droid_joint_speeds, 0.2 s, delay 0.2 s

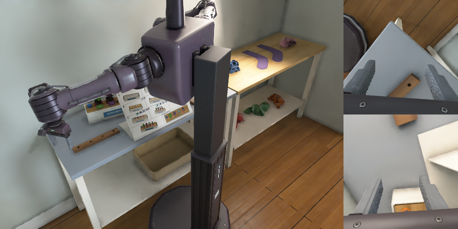R joints 102 74 -118 103 -73 0 62, 423 -396 210, 0 1 -100, -83 55 0, 54. L joints 78 64 -98 91 -71 -5 43, 463 368 157, 0 0 -100, 96 28 0, 75. Torso joints 866. Base. Camera -492 841 985, 46 -66 -59, -84 -54 -4

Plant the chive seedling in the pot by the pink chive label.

[0.00, 0.08, 0.00, -0.01, -0.01, -0.01, -0.08, 0.51, 0.00, 0.00, 0.00, 0.00, 0.00, 0.00, 0.00, 0.32, 0.000, 0.000, 0.000, 0.00]
